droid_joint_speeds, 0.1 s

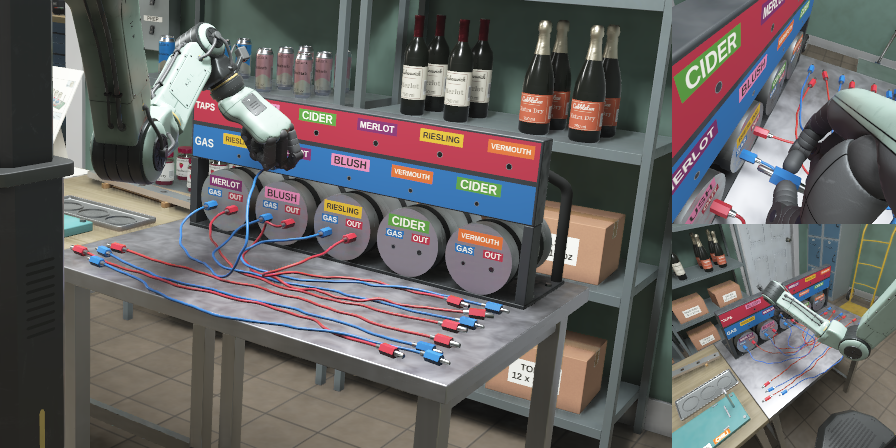R joints -21 15 105 -38 -107 105, 611 71 184, 39 12 -91, 0 -99 -13, 0, tips 22 46 128, 24 75 130, 8 53 81, -13 50 72. Torso joints 758. Base. Camera -860 -985 558, 82 51 -25, 54 -84 7

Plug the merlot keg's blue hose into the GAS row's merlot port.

[-0.04, 0.12, -0.38, -0.03, 0.21, 0.07, 1.00, 0.000, 0.010, -0.010, 0.000, -0.011, -0.008, 0.000, 0.010, -0.008, 0.000, 0.010, -0.006, 0.000, 0.000, 0.000, 0.00]
